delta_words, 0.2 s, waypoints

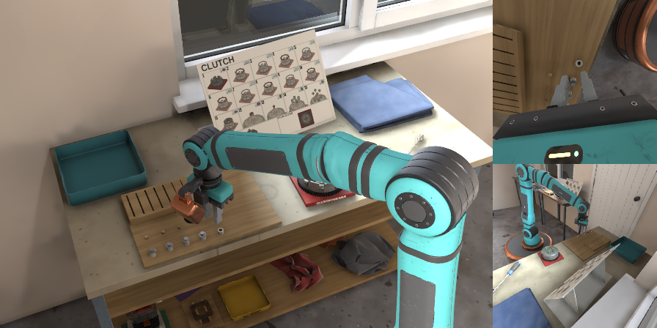R -111 1028 1003, 1 100 1, 79 0 -61, 23. Camera 1103, -2 65 76, 100 2 0

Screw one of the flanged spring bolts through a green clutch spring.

R left 29 down 13 near 19 ccw 1
